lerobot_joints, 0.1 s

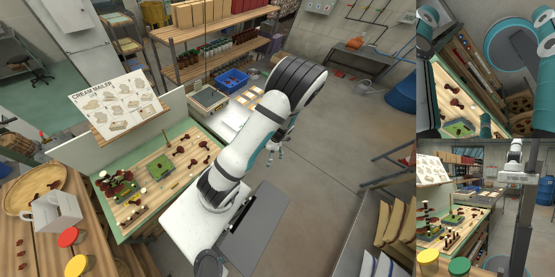R joints 96 31 119 1 30 172, 12 -447 361, 1 0 -100, 0 100 0, 158, tips 0 -90 147, 85 -28 147, 53 73 147, -53 73 147, -85 -28 147. Torso joints 994. Base. Camera -12 130 1131, 39 -43 -81, -74 -67 0
{"j1.pos": 96.4, "j2.pos": 30.9, "j3.pos": 119.3, "j4.pos": 1.2, "j5.pos": 29.9, "j6.pos": 172.3, "grip.pos": 100, "thumb_x.pos": 0.0, "thumb_y.pos": -89.8, "thumb_z.pos": 146.7, "index_x.pos": 85.5, "index_y.pos": -27.9, "index_z.pos": 146.7, "middle_x.pos": 52.8, "middle_y.pos": 72.8, "middle_z.pos": 146.7, "ring_x.pos": -52.8, "ring_y.pos": 72.8, "ring_z.pos": 146.7, "little_x.pos": -85.5, "little_y.pos": -27.9, "little_z.pos": 146.7, "t1.pos": 994.5, "forward.pos": 0.0, "left.pos": 0.0, "turn_left.pos": 0.0}

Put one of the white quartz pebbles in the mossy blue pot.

{"j1.pos": 96.4, "j2.pos": 30.1, "j3.pos": 119.4, "j4.pos": 1.1, "j5.pos": 30.6, "j6.pos": 172.4, "grip.pos": 100, "thumb_x.pos": 0.0, "thumb_y.pos": -89.8, "thumb_z.pos": 146.7, "index_x.pos": 85.5, "index_y.pos": -27.9, "index_z.pos": 146.7, "middle_x.pos": 52.8, "middle_y.pos": 72.7, "middle_z.pos": 146.7, "ring_x.pos": -52.8, "ring_y.pos": 72.7, "ring_z.pos": 146.7, "little_x.pos": -85.5, "little_y.pos": -27.9, "little_z.pos": 146.7, "t1.pos": 976.0, "forward.pos": 0.0, "left.pos": 0.3, "turn_left.pos": 0.0}
